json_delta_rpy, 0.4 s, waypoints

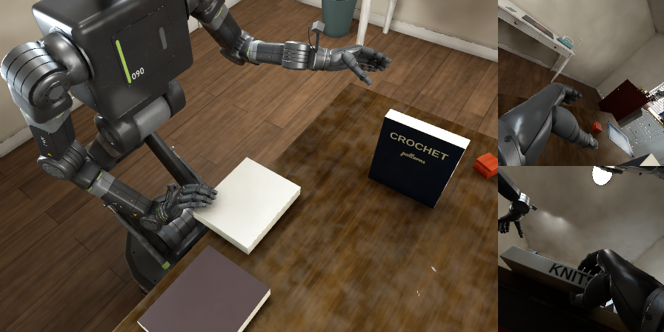R 260 -47 21, 90 43 0, -1 0 100, 48, tips 15 15 124, 21 77 125, 4 79 125, -12 79 122, -27 83 109. L 461 432 242, 97 0 -24, 0 -100 0, 91, tips 15 7 125, 21 -100 126, 4 -100 126, -13 -100 121, -28 -100 105. Camera 758 -452 887, -43 49 -76, 79 62 -5

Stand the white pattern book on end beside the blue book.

{"right": {"position": {"x": 10.4, "y": 5.6, "z": 1.1}, "rotation": {"roll": -0.1, "pitch": 0.1, "yaw": -0.1}, "grip": 0.37, "thumb": {"thumb_x": 0.0, "thumb_y": 6.4, "thumb_z": 0.0}, "index": {"index_x": 0.0, "index_y": -7.0, "index_z": 0.0}, "middle": {"middle_x": 0.0, "middle_y": -8.2, "middle_z": 0.0}, "ring": {"ring_x": 0.0, "ring_y": -8.1, "ring_z": 0.0}, "little": {"little_x": 0.0, "little_y": -5.4, "little_z": -0.1}}, "left": {"position": {"x": -0.4, "y": 0.0, "z": 0.1}, "rotation": {"roll": 0.0, "pitch": -0.1, "yaw": 0.0}, "thumb": {"thumb_x": 0.1, "thumb_y": -0.1, "thumb_z": 0.0}, "middle": {"middle_x": 0.0, "middle_y": 0.2, "middle_z": 0.0}, "little": {"little_x": 0.0, "little_y": -0.1, "little_z": 0.2}}}
